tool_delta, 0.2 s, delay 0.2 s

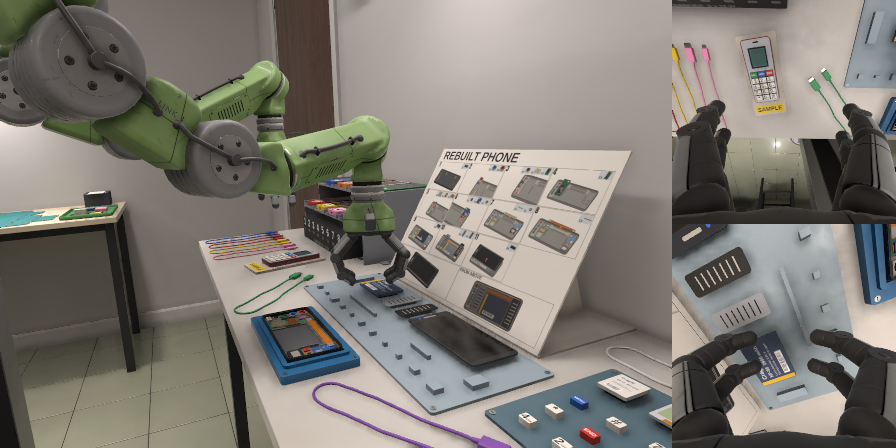R 51 264 773, -1 100 -5, -100 -1 0, 53, tips 18 -34 134, 18 34 134, -18 34 134, -18 -34 134. L -145 130 997, 0 100 0, 36 0 -93, 126, tips 18 74 147, 18 -74 147, -18 -74 147, -18 74 147. Base. Camera 303, -1 19 98, 100 5 0

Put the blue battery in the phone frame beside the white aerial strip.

R472481510502496467501t500500500i500500500m500500500r500499500 L500500500 B500500500
